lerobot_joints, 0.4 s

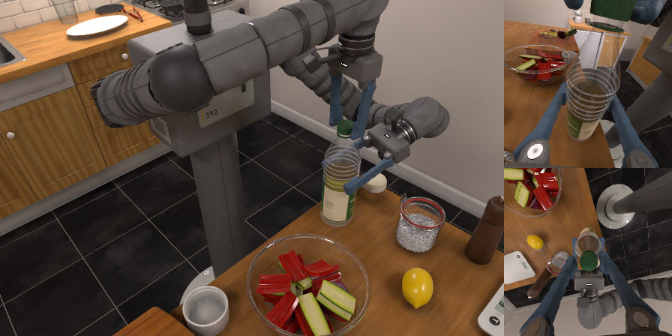R joints 116 5 -87 88 -104 119 -38, 425 81 280, 0 0 -100, -99 12 0, 48. L joints 31 34 -20 109 -101 106 -87, 423 77 142, -25 -91 -34, -97 26 1, 75. Camera 845 -486 728, -62 46 -63, 63 77 -6
{"right_j1.pos": 116.2, "right_j2.pos": 5.4, "right_j3.pos": -86.6, "right_j4.pos": 88.3, "right_j5.pos": -104.1, "right_j6.pos": 118.6, "right_j7.pos": -38.0, "right_grip.pos": 38, "left_j1.pos": 30.9, "left_j2.pos": 34.1, "left_j3.pos": -19.7, "left_j4.pos": 109.1, "left_j5.pos": -101.1, "left_j6.pos": 105.7, "left_j7.pos": -87.1, "left_grip.pos": 60}

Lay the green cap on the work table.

{"right_j1.pos": 116.1, "right_j2.pos": 5.4, "right_j3.pos": -86.6, "right_j4.pos": 88.3, "right_j5.pos": -104.1, "right_j6.pos": 118.6, "right_j7.pos": -37.6, "right_grip.pos": 27, "left_j1.pos": 31.0, "left_j2.pos": 34.2, "left_j3.pos": -19.8, "left_j4.pos": 109.2, "left_j5.pos": -101.2, "left_j6.pos": 105.6, "left_j7.pos": -87.2, "left_grip.pos": 59}
